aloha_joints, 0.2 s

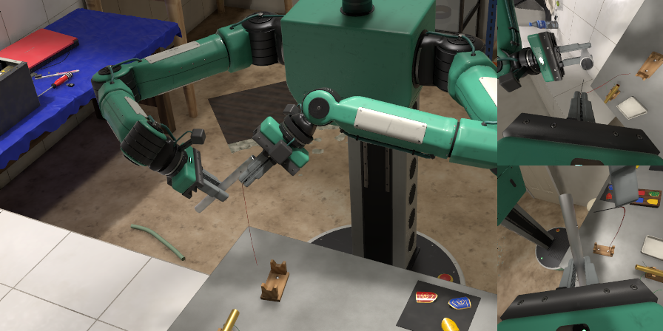R joints 88 40 -79 90 -52 90 -69, 563 -123 227, -40 52 -76, 83 55 -7, 17. L joints 95 32 -79 113 -110 57 -73, 593 -37 304, 49 -61 -62, -9 67 -73, 2. Torso joints 566. Camera 1620 599 1210, -69 -42 -59, -45 89 -11
[1.661, 0.563, -1.375, 1.976, -1.912, 1.001, -1.280, 0.02, 1.542, 0.700, -1.370, 1.562, -0.903, 1.579, -1.201, 0.16, 0.566]

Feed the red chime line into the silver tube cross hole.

[1.649, 0.540, -1.385, 1.978, -1.951, 0.999, -1.250, 0.05, 1.543, 0.700, -1.370, 1.563, -0.903, 1.579, -1.201, 0.00, 0.566]
